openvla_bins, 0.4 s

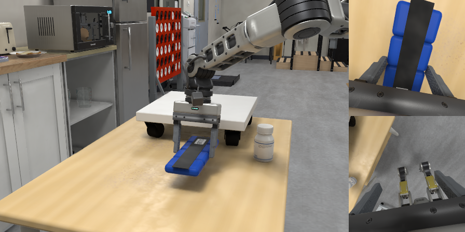R 548 -229 1161, 0 96 27, 89 -12 43, 110. L 49 86 913, -7 99 8, -95 -9 31, 81. Camera 396, 0 -96 -27

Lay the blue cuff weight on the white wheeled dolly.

128 128 128 128 128 128 255 129 108 122 128 128 128 164
